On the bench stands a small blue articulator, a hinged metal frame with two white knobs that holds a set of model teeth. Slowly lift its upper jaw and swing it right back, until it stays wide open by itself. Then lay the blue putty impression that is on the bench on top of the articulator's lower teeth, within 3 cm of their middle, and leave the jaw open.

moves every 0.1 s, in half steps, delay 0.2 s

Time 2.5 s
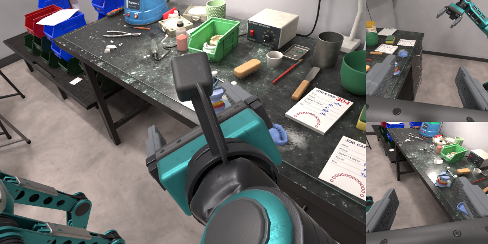C543 R498555314480532593589467531094e449575242 L415533404579525444440514421094e341586424

hold
R501502504502498491500
R501504512502496479496
R502508520506496463500
R502510529507492446497
R503514539507488429500
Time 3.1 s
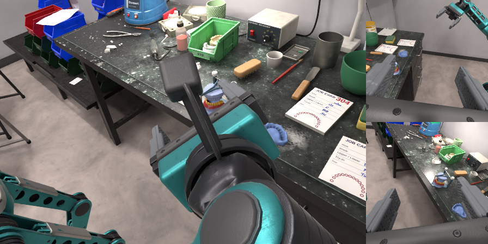C543 R498556316482533593584456532090e449575243 L415533404579525444440514421094e341586424

R505516546506486415496
R506518548502484406500
R504520551498482401496
R505522553493478398500
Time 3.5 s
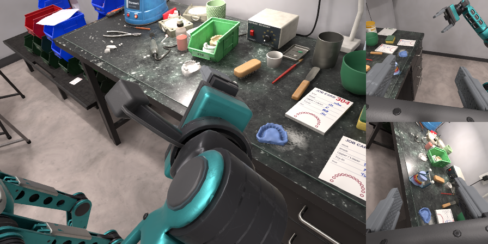C543 R499559325494536593542416535083e448582249 L415533404579525444440514421094e341586424

R505520553489478399496
R504520551485476400500
R504520551482474401496
R506520550478472402500
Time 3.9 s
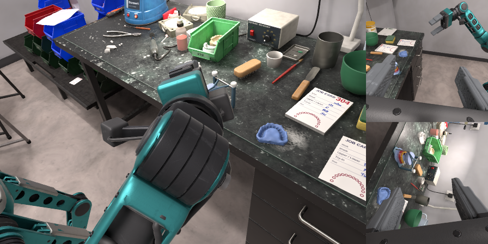C543 R501564337509541591466415541075e448587255 L415533404579525444440514421094e341586424

R506520550473472406496
R504522551469470407500
R504522551465468408496
R504522551461466409500
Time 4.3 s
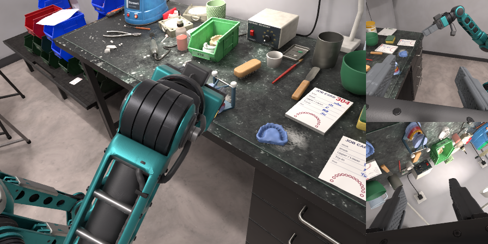C543 R502569350523547585409480536067e452586256 L415533404579525444440514421094e341586424

R504522549458464412496
R504520549455462415500
R504522549451460416496e571460523
R504522549447460419500e568466539
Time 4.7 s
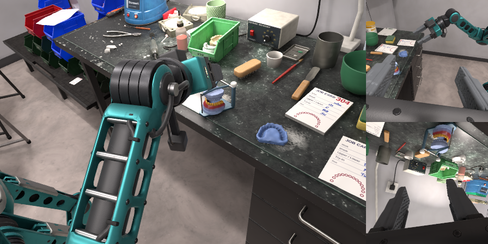C543 R503573360534552578411544510059e461580255 L415533404579525444440514421094e341586424

R506522548445458424496e563472552
R506522548441456427500e558478562
R503522547440454430496e547486570
R503522547437450435500e540488574
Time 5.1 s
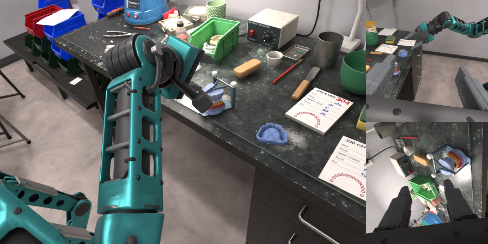C543 R503578372544559568456580460051e476572264 L415533404579525444440514421094e341586424

R502522549434448438496
R501520548435448442500
R503520545437450449500
R501518539442454459500
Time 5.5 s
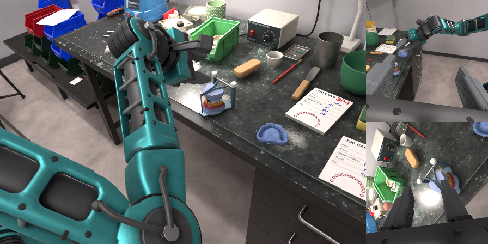C543 R504582383552565556517556419043e486569280 L415533404579525444440514421094e341586424

R499514534451460466497
R500510523464470477500
R500506515477480486500
R500504508488490493500
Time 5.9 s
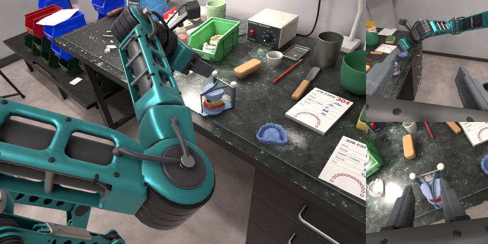C543 R504586391556570545555510417040e491565295 L415533404579525444440514421094e341586424

R499502504495496497500
hold
hold
R499502498501500502495
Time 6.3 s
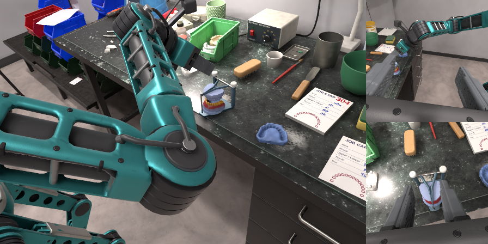C543 R505587393556571543562499421040e491563299 L415533404579525444440514421094e341586424

R499516498
R499534498499500502500
R497554497497500505500
R497566497495500506496
R498560499497500503500
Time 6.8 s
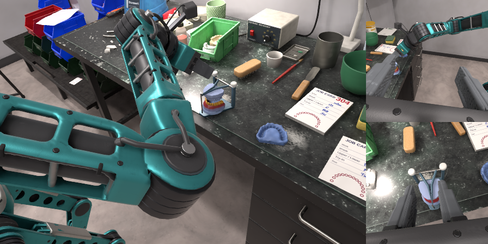C543 R504591392555572543562500421035e491564298 L415533404579525444440514421094e341586424

R498548499499500502496
R499530498
R500516500500500500496
hold
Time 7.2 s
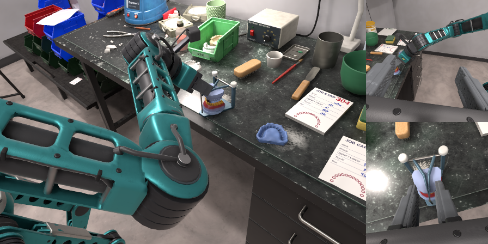C543 R504603392553574541561500421027e489568297 L415533404579525444440514421094e341586424

R500500500500500500495
hold
R500500500500500500496
hold
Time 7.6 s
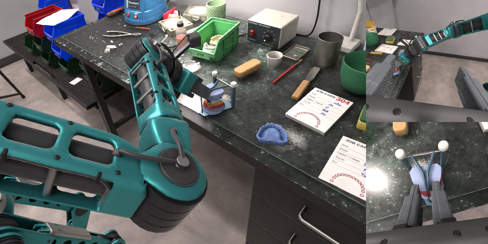C543 R504605392553574541561500421018e488569297 L415533404579525444440514421094e341586424

R500500500500500500496
hold
R500500500500500500497
hold
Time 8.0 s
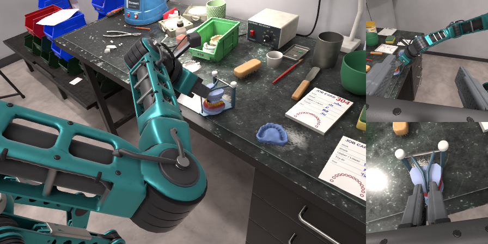C543 R504605392553574541561500421010e488569297 L415533404579525444440514421094e341586424

hold
hold
R500500500500500500497
hold
hold
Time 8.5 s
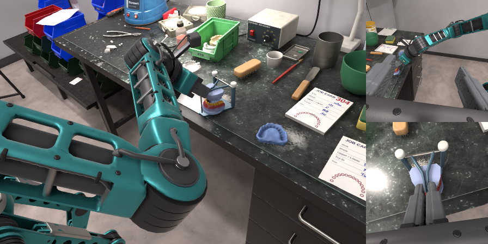C543 R504605392553574541561500421007e488569297 L415533404579525444440514421094e341586424

R500498500
R500496500501500498500
R500490500
R500488500503500497500
R501484502503500497500
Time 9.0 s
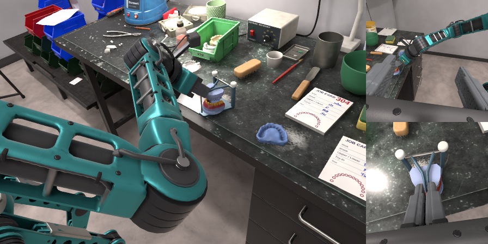C543 R504605392554573542561500421007e488569297 L415533404579525444440514421094e341586424

R502484501503500497500
R502482501503500495500
R502482501503500495500
R503482503503500495500
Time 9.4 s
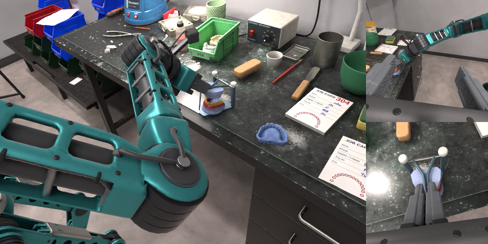C543 R504602392555571543561500421007e489568296 L415533404579525444440514421094e341586424

R503482503503500497500
R503484503503500497500
R505484503503500497500
R506484505503500497500
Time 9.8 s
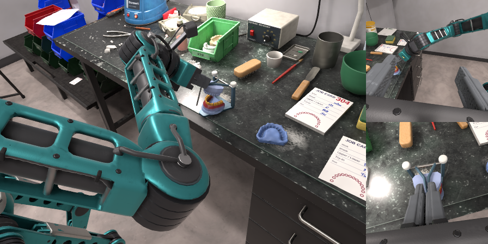C543 R505598393557569544561500421006e489567296 L415533404579525444440514421094e341586424

R506484505503500497500
R506484507503500495500
R508484506
R508486506501500498500
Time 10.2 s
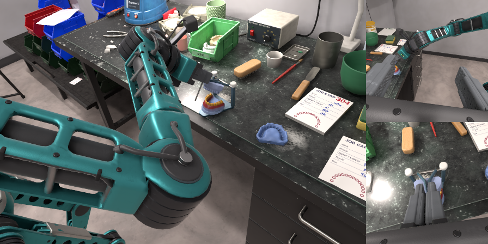C543 R506595393559567546561500421006e490566297 L415533404579525444440514421094e341586424

R508486506503500497500
R508486506
R510486507
R509488508
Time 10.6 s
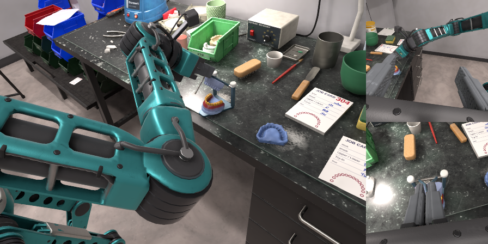C543 R508592395560565547561500421006e490565298 L415533404579525444440514421094e341586424

R509488508
R510488507
R510490507498500501500
R511490509499500502505
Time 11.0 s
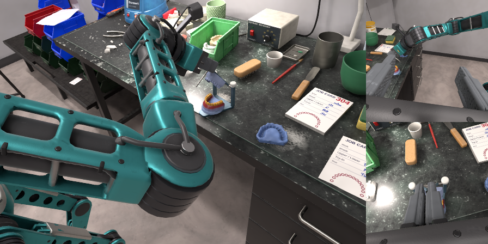C543 R510589397560565547561500421006e491564299 L415533404579525444440514421094e341586424

R511490509497500505500
R513492509492500509500
R514494511487500514500
R514494511483500522500
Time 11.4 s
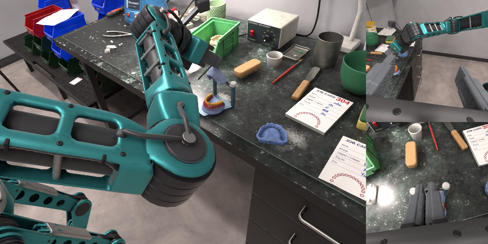C543 R513588399557569544561500421007e492562303 L415533404579525444440514421094e341586424

R514494511481500526500
R514496511481500526500
R514498511480500525500
R514500511480500525500
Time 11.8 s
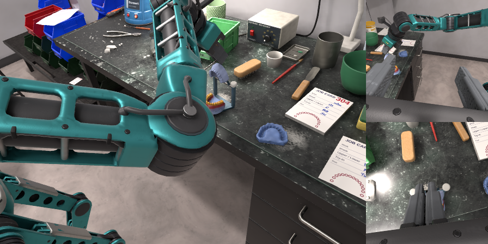C543 R516587401544583535561500421006e492558309 L415533404579525444440514421094e341586424

R511500509482500524500
R511502509481500522500
R511504509483500522500
R510506507486502517500
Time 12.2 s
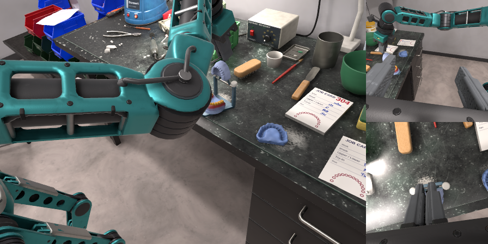C543 R519587403527594521562500421006e492553319 L415533404579525444440514421094e341586424

R507506504489500514500
R503504503493500510500
R503504503495500506500
R502504501497500503500
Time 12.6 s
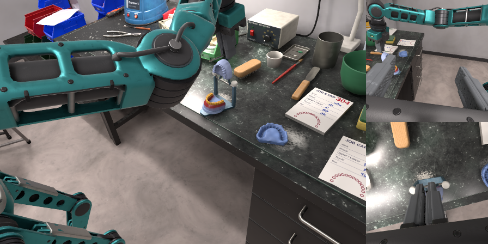C543 R521588405515598512562500421006e490548329 L415533404579525444440514421094e341586424

hold
hold
R500498500
hold
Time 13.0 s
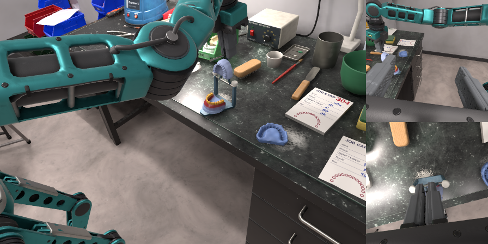C543 R521588405512599510561500421006e489546332 L415533404579525444440514421094e341586424

hold
hold
R502500499500500500518
hold
hold
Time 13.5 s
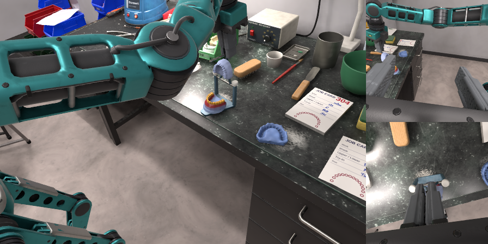C543 R521588405512599510561500421006e489546332 L415533404579525444440514421094e341586424

hold
R500500500500500500511
R498490499501506496500
R496476493502512493519
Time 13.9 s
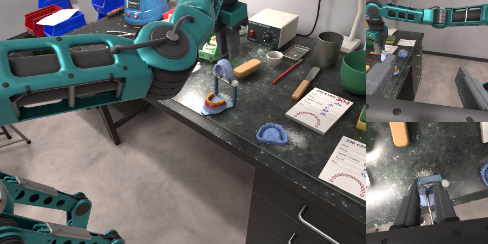C543 R521588405512599510561500421024e489546332 L415533404579525444440514421094e341586424

R504470478503520489500
R516470462503526482520
R529482444503530480500
R539496432503530480515
